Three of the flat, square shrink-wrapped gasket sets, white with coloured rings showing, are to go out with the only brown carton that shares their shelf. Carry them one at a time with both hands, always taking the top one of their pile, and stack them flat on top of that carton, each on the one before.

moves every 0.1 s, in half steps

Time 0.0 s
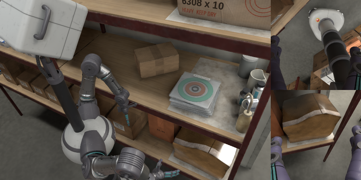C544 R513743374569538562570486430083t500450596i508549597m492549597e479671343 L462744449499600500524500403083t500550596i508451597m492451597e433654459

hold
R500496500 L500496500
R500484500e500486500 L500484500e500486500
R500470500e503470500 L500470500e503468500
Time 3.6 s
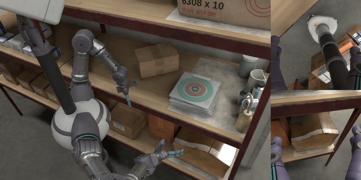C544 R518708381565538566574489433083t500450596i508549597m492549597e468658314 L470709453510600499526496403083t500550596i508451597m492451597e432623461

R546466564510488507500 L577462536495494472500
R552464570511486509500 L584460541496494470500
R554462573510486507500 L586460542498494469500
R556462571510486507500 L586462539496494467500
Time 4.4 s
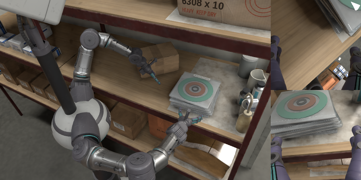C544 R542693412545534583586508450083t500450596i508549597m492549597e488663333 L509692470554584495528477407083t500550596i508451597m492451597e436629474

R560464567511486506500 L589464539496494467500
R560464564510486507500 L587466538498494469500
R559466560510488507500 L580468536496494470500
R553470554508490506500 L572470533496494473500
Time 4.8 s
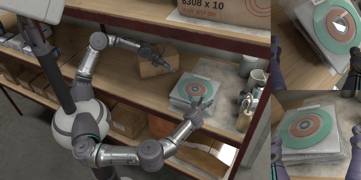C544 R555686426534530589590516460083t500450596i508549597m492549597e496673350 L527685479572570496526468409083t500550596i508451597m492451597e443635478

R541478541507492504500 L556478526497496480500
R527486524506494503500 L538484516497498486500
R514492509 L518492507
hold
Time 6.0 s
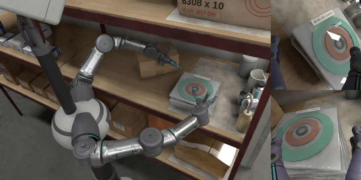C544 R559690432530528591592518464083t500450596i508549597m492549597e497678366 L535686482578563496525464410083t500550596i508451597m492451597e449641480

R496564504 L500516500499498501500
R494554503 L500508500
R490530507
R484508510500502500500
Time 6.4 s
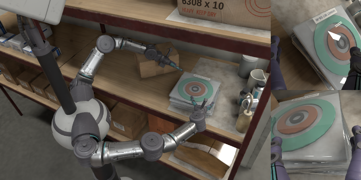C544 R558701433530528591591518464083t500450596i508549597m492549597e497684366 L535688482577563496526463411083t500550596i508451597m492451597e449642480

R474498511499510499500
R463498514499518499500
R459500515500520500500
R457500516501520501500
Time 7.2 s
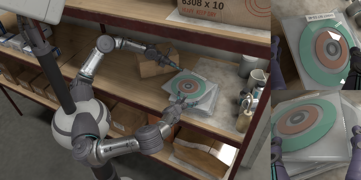C544 R542701440557528577576518438083t500450596i508549597m492550597e496666361 L535688482577563497526464411083t500550596i508451597m492451597e449642480

R473500515500520500500
R486498508500512500500
R504492499500504503500
R521484493499496507500
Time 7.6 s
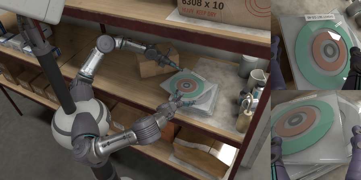C544 R540700441562529573571519432083t500450596i508549597m492550597e493660367 L535688482577563496526464411083t500550596i508451597m492451597e449641480

R537478500501488513500
R545474509501482518500
R546476516501480521500
R544478519500480520500
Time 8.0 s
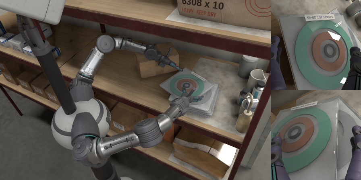C544 R550695444547536580576530442083t500450596i508549597m492549597e495664367 L535688482577563497526464411083t500550596i508451597m492451597e449641480

R535482516500484517500
R522486512501488513500
R511492506
hold
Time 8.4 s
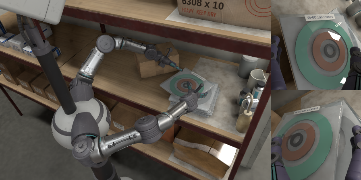C544 R554693446538540584577536448083t500450596i508549597m492549597e495670375 L535688482577563496526464411083t500550596i508451597m492451597e449641480

R501500499500500500500
R499500499
hold
hold
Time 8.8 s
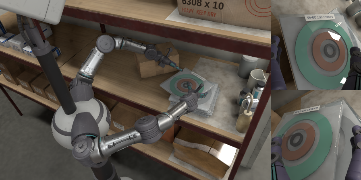C544 R554693446538540584577536448083t500450596i508549597m492549597e495670375 L535688482577563496526464411083t500550596i508451597m492451597e449641480

R497502503499496501500 L492510497499494499500
R497506506497490500500 L487522496497488500500
R497510506497490500500 L489532497499490501500
R496514504 L494538497
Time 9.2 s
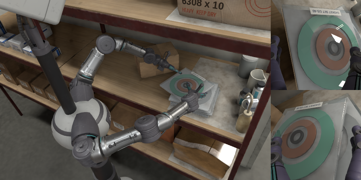C544 R553695447533541585580535451083t500450596i508549597m492549597e494673378 L533694481577563501531463413083t500550596i508451597m492451597e450640478

R494520506 L500536494500498500500
R493524507 L503528492
R491516508 L506518489
R489506511 L510508487
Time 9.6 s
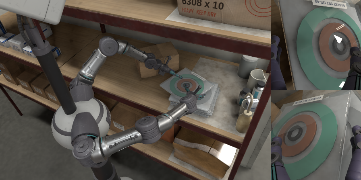C544 R552699449533541585580535451083t500450596i508549597m492549597e494675378 L534699480577563501532462413083t500550596i508451597m492451597e453642476

R487502515 L513502485
R486500517 L513500482
R489498514 L510498485
R491496511m500496502 L507496487m500504502
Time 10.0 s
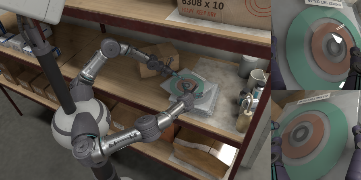C544 R549699452534541585580535451083t500450596i508549597m492557593e494674379 L536699477577563501532463413083t500550596i508449596m492444593e456642473

R493490507m500492504 L504490493i500503501m500507503
R496482504m500489505 L503482497i500503501m500511505
R497472503m500486507 L500470497i500504502m500513506
R496468501m500484507 L499466499m500514506
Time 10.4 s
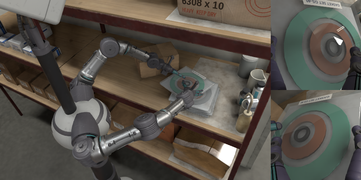C544 R549696452534541585580535451083t500450596i508549597m492558592e494671379 L537696476577564501532463413083t500550596i508448596m492443593e455641472

R497478500m500482508 L499476499i500505502m500516507
Rm500480508 Li500505502m500518507
Rm500479508 Li500505502m500519507
Rm500478508 Li500505502m500520507
R494496506m500476508 L500496500m500521507
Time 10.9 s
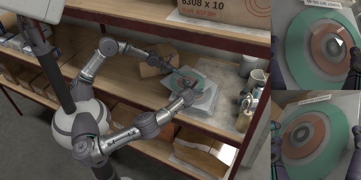C544 R549693452534541584580535451083t500450596i508549597m492557593e493670379 L537693477577564501532463413083t500550596i508450596m492444594e454640472

R486488511503496503500m500475508 L496488507500502500500m500522507
R476476521504494504500m500474508 L490478521501504501500i500505502m500523507
R463462534508494506500m500472508 L483464539504506501500m500524507e470502543
R449450545513492507500m500471508 L475454555504508501500m500525507e460506556
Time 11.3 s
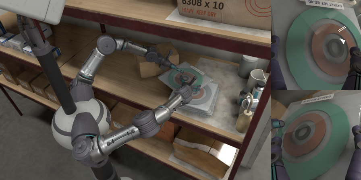C544 R547689454532540586580537453083t500450596i508549597m492556594e493666379 L535690480576565501531465412083t500550596i508451597m492445594e450640477

R437444553515490510500m500470507 L469450569506510503500m500526507
R430446560518490510500m500469507 L467452575507512504500m500527507
R423456564521488510500m500469507 L464462580510514504500i500503501m500527507
R419466568522488512500m500469506 L464474583510516504500m500528507
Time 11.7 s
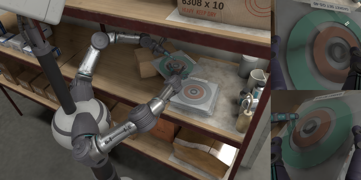C544 R532677467524531592580548464083t500450596i508549597m492553595e490661382 L527679499574567499525472407083t500550596i508452598m492446595e441643489

R416480571524488510500m500469506 L462488584508514503500m500529507
R414492573524486507500m500469506 L462498584508514503500i500501500m500530507
R416500574523486506500m500469506 L461504583510514502500m500531507
R417502575521488504500 L461506580510512502500i500499499
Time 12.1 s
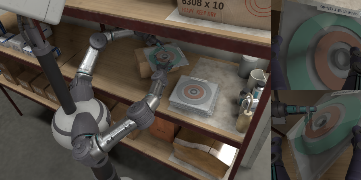C544 R515675481515517597579557478083t500450596i508549597m492549596e488664388 L519678518572569497515480403083t500550596i508454598m492447595e437650497

R421504574520490503500 L461508575507510501500i500497499m500532506
R430508568518490502500 L464512566507510501500
R448518550513492502500 L474522545m500533506
R469528531508494500500m500474504 L487530521501504501500m500533506
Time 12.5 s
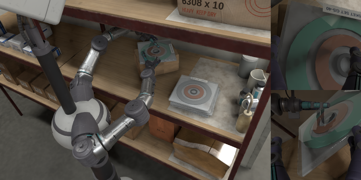C544 R502677493511508599579560487083t500450596i508549597m492546598e484672397 L512681532572570497510485402083t500550596i508451597m492448595e437657501

R484526515m500475504 L496526504500502500500m500533506
R493520507m500476504 L500520497499498499500m500534506
R497510500504498501500m500477504 L503512506499490499500
R499502493504502501500m500478504 L505502517499480501500m500534506
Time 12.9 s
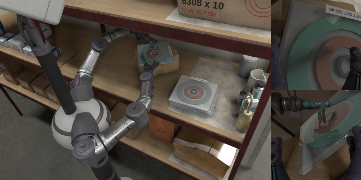C544 R500682495511506599579560488083t500450596i508549597m492545598e484677398 L511686535572570497510486402083t500550596i508451597m492450596e436659502

R502496487504504499500m500481503 L508496526499472501500
R503494483504504499500m500487502 L508494528500470500500m500524502
R503494483503504500500m500495501 L507492527500474500500m500514500
R502494487m500503500 L504492521500482500500m500501500
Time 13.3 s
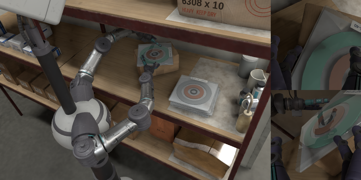C544 R501682492515505599578560485077t500450596i508549597m492528602e487676394 L513685541570570512531486406074t500550596i508451597m492479602e440659500

R499496493m500517497 L501496510500490500500m500480498
R500498497m500519495 L500500503m500474496
Rm500516495 Lm500477495
Lm500486496
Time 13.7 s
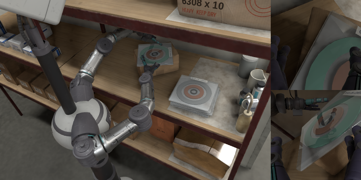C544 R501681491515504599578560486083t500450596i508549597m492545599e487676393 L513685543570570515535486407083t500550596i508451597m492458599e442659499

R500500497 L500498497
R507500490500502500500 L497490486499500499500
R517502480499502499500 L496480470
R530504468499504499500 L495470452496500499500
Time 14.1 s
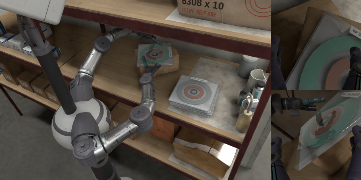C544 R503682489516505599578560485083t500450596i508549597m492549597e488676391 L513683540570570515535485408083t500550596i508451597m492451597e439656499

R542504457499504499500 L495462432493500499500e458456494
R553504448499504499500 L495458418492500497500
R559506443499506499500 L495458409492498497500
R560506438497506497500 L498464404492498497500
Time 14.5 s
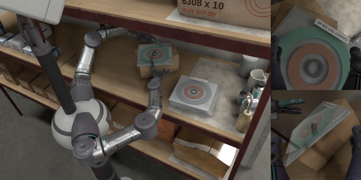C544 R514683478520506598578559481083t500450596i508549597m492549597e493677382 L512674523571569511535479409083t500550596i508451597m492451597e430645496

R562506437497506497500 L504472401492500497500
R563504436499506499500 L508484400492500497500
R564502437499506499500 L514496400493500499500
R566502436497506497500 L520508403492500497500
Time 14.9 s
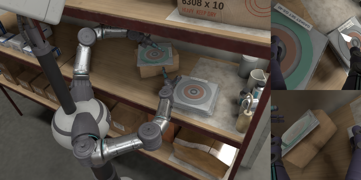C544 R528684464524507597578557476083t500450596i508549597m492549597e496678371 L514671501573568508535473410083t500550596i508451597m492451597e428635487

R566504433497506497500 L525520408492500497500e525476459
R567506431500506497500 L529532421492498497500e534488464
R570508432500506497500 L533540440492498497500e541496468
R572512430497506497500e500522480 L537546458492500497500e526502483
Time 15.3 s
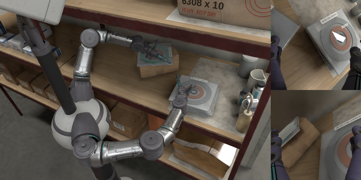C544 R541685451528507596579556473083t500450596i508549597m492549597e497680364 L519676485574567505535467412083t500550596i508451597m492451597e435631479

R572514430497506497500 L540550475492500497500e550518488
R566516436499506499500 L538550491493500499500e548524495
R559516443499504499500 L535546499496500499500
R543512455499504499500 L525536503496500499500
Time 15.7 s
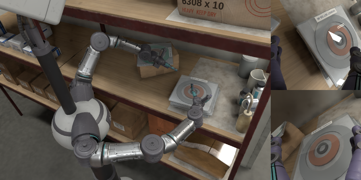C544 R557689435532508594578554469083t500450596i508549597m492549597e497684364 L528688481575566501535462415083t500550596i508451597m492451597e445636477

R527508471 L517524506
R513504485 L507512504499500499500
L501502501
hold
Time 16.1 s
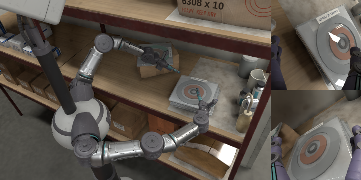C544 R561690431533509594578553467083t500450596i508549597m492549597e497685366 L531691481576565500535460415083t500550596i508451597m492451597e448639479

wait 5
L500498500
hold
hold
R500508500501502501500 L500498497
R501520499 L500498494497500500500
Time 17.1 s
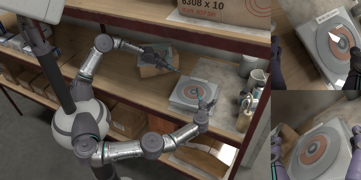C544 R561691431534508594578554467083t500450596i508549597m492549597e497685366 L531691481576565500535460415083t500550596i508451597m492451597e448639479

R500532500501504501500
R499538501 L500500497
R497538500 L500500497499500499500
R496534501
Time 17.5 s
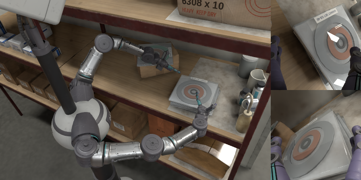C544 R561698431535508593577555466083t500450596i508549597m492549597e496689367 L531691480576565499534459416083t500550596i508451597m492451597e448639479

R491520506
R486506508501502499500
R476500507500508500500
R466500508500516500500
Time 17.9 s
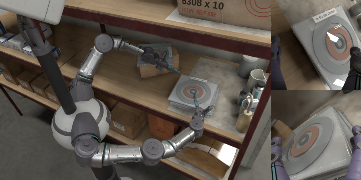C544 R558701432538508592576555464083t500450596i508549597m492549597e496692362 L531691480576565499534458416083t500550596i508451597m492451597e448639479

R460500508500520500500
R460498511500520500500
R462498512500518500500
R463498514500520500500
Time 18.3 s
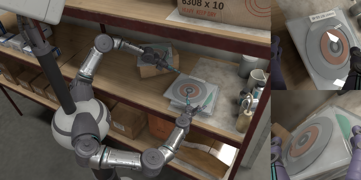C544 R550701434551508586570554453083t500450596i508549597m492549597e496692353 L531691480576565499534458416083t500550596i508451597m492451597e448639479

R463498514500522500500
R463498514500522500500
R463500517500524500500
R464500518500524500500
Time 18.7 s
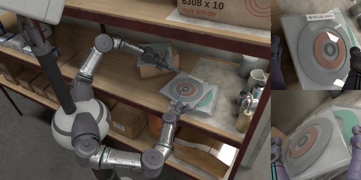C544 R543701437565508576561555442083t500450596i508549597m492549597e496692353 L531691480576565499534458416083t500550596i508451597m492451597e448639479

R473500515500518500500
R486500508500510500500
R501496501496500501500
R517490495492492500500
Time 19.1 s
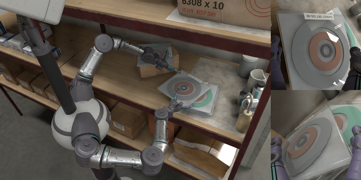C544 R539701440571508570556554437083t500450596i508549597m492549597e496692355 L531691480576565499534458416083t500550596i508451597m492451597e448639479

R525490497484484501500
R528492506480478503500
R525492512479474501500
R524492513477474503500
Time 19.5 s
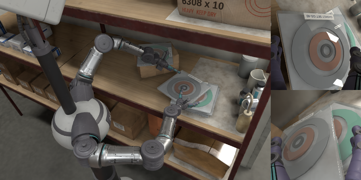C544 R544699440561518577563547439083t500450596i508549597m492549597e497682357 L531691480576565499534458416083t500550596i508451597m492451597e448639479

R522492514477474503500
R524494516477474503500
R522494517477476503500
R521492516479476501500
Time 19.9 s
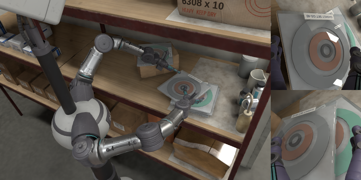C544 R549698444545533583574538445083t500450596i508549597m492549597e496668368 L531691480576565499534458416083t500550596i508451597m492451597e448639479

R518496513482480501500
R511496509487484501500
R504496504493492501500
R500498500497498500500
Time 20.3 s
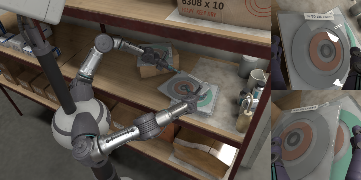C544 R552697446533543584581533451083t500450596i508549597m492549597e493669379 L531691480576565499534458416083t500550596i508451597m492451597e448639479

hold
hold
R496504504499496501500 L492510500500496500500
R491508508497490500500 L486522500500492500500
